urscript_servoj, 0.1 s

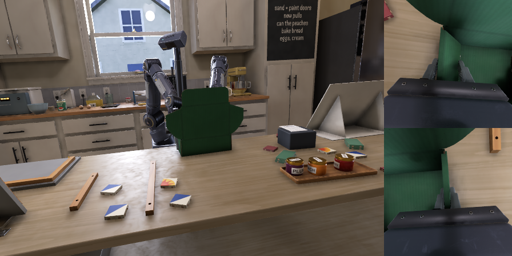R joints -49 30 -35 109 -27 25 37, 518 -104 848, 51 -1 -86, 1 -100 1, 9. L joints -39 25 -23 107 -29 29 39, 517 103 864, 49 -5 -87, 1 -100 6, 46. Torso joints 363. Base. Camera 1424 -220 1142, -96 19 -22, 21 98 -6
servoj([-0.8588, 0.5268, -0.6171, 1.8937, -0.4647, 0.4380, 0.6501]) # right
rq_move(234) # right
servoj([-0.6849, 0.4376, -0.4100, 1.8704, -0.5102, 0.5102, 0.6799]) # left
rq_move(148) # left
set_torso([0.363])
set_base([0.000, 0.000, 0.0000])

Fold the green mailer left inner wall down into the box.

servoj([-0.8541, 0.5362, -0.6160, 1.8942, -0.4648, 0.4370, 0.6478]) # right
rq_move(240) # right
servoj([-0.7455, 0.4892, -0.4783, 1.8964, -0.5895, 0.4664, 0.7654]) # left
rq_move(191) # left
set_base([0.000, 0.000, 0.0008])
